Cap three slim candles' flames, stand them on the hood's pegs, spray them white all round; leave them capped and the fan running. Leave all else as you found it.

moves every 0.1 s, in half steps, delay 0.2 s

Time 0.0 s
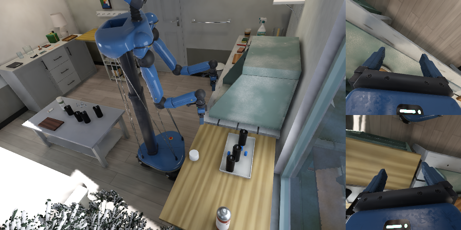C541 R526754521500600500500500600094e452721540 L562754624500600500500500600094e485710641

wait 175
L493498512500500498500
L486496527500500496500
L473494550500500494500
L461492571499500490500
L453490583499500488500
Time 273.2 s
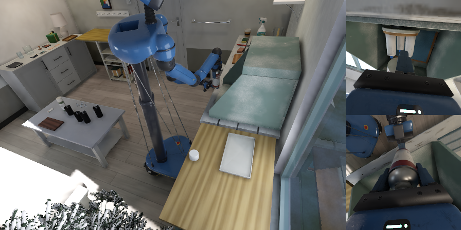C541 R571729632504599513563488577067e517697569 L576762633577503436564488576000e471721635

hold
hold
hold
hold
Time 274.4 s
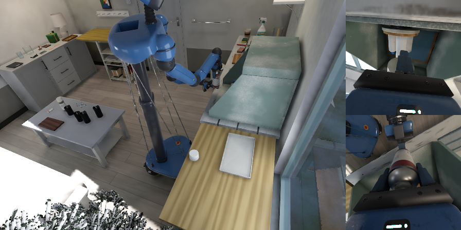C541 R571729632504599513563488577067e517697569 L576762633577503436564488576000e471721635

hold
hold
hold
hold
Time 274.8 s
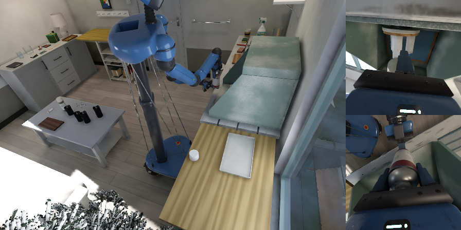C541 R571729632504599513563488577067e517697569 L576762633577503436564488576000e471721635

hold
hold
hold
hold
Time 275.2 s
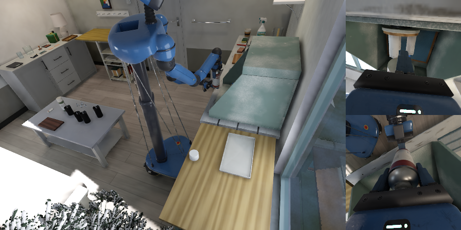C541 R571729632504599513563488577067e517697569 L576762633577503436564488576000e471721635

R498498500500500500508
R498500502502500502500 L494500502500500502500
R496502504502500506500 L488502505502500504500
R492504508503500510500 L479504511503500510500
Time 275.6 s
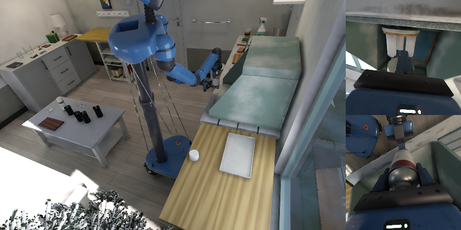C541 R571729632504599513563488577067e517697569 L576762633577503436564489576000e471721635

R487508509505500514500 L471506516505500514500
R485508511507498518500 L465506520507500516500
R485510513509498521500 L465504520507498518500
R487510513509498521500 L465504520507498520500
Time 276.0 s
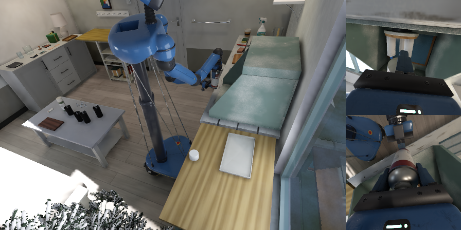C541 R569731634494599516563492577067e520695569 L571764636576512436565492576000e466721633

R489510509509500521500 L465500518507498520500
R492508508509500519500 L471498514507498518500
R494508506507498516500 L477496511507500514500
R496506504505498510500 L484494507503500510500
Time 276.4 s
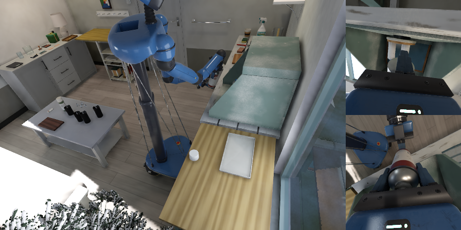C541 R567733637478595522564497577067e523692569 L563765640574529439564498577000e460722629

R496506504504500506500 L492494504502498506500
R494512504 L498492500
R492518506 L502488498
R492520506 L502488498
